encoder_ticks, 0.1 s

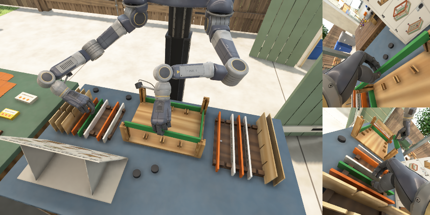R joints 49 62 -56 41 92 -100 -103, 519 -344 65, 0 16 -99, 0 99 16, 14, tips 15 33 124, 24 62 125, 6 61 125, -10 41 66, -22 39 59. L joints 16 75 -83 80 36 -85 60, 592 58 139, 1 19 -98, -100 -1 -1, 3, tips 15 -37 124, 24 -55 125, 6 -56 124, -10 -43 56, -22 -42 51. Torso joints 578. Base. Camera 1024 159 749, -67 -16 -73, -24 97 1
2606,2757,1412,2509,3095,907,879,14,15,33,124,24,62,125,6,61,125,-10,41,66,-22,39,59,2225,2899,1107,2957,2452,1077,2726,3,15,-37,124,24,-55,125,6,-56,124,-10,-43,56,-22,-42,51,578,0,0,2048

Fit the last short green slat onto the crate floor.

2606,2757,1412,2508,3095,906,879,14,15,33,124,24,62,125,6,61,125,-10,41,66,-21,39,59,2225,2905,1101,2956,2459,1080,2730,0,16,-50,119,22,-49,122,5,-50,121,-10,-43,56,-21,-41,51,578,0,0,2048
